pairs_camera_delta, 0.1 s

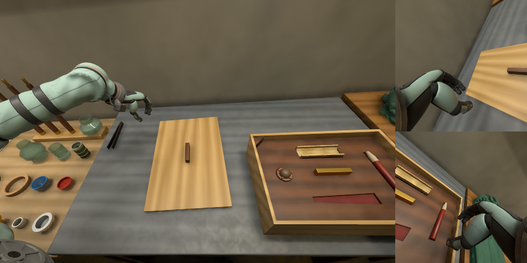R 508 86 343, 9 68 73, 35 -71 61, 45, tips 13 10 105, 18 68 105, 3 69 106. L -187 -55 569, 8 69 72, -49 66 -57, 26, tips 13 -21 104, 17 -59 105, 3 -60 105. Base. Head 21 35. Camera 522, -8 -68 -73

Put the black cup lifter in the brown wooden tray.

R: position x=+0 y=+0 z=+0 grip=+1 thumb thumb_x=+0 thumb_y=-1 thumb_z=+0 index index_x=+0 index_y=+0 index_z=+0 middle middle_x=+0 middle_y=+0 middle_z=+0 | L: position x=-28 y=+6 z=+19 rotation rx=+0.7 ry=+6.4 rz=+6.9 grip=-11 thumb thumb_x=+1 thumb_y=-9 thumb_z=-2 index index_x=+0 index_y=+6 index_z=-1 middle middle_x=+0 middle_y=+3 middle_z=-1 | base forward=+0 left=+0 turn_left=+0.0
